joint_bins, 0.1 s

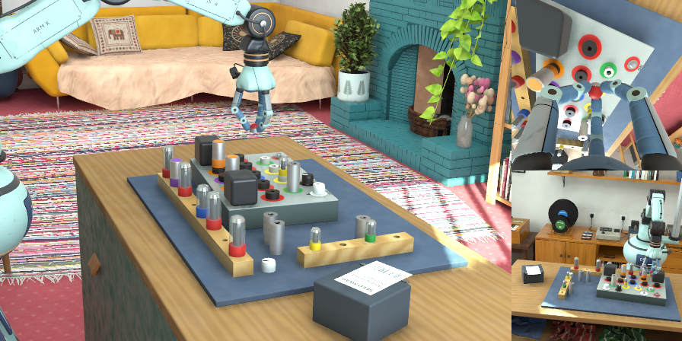R joints 2 46 61 0 67 12, 640 -25 163, 0 0 -100, 97 -26 0, 19, tips 0 -18 146, 13 7 146, -16 9 146. Torso joints 311. Base. Camera -61 -1744 646, 36 88 -31, 93 -37 1

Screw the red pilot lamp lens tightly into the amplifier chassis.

127 131 123 128 130 118 7 128 128 128 128 128 128 128 128 128 128 128 128 128
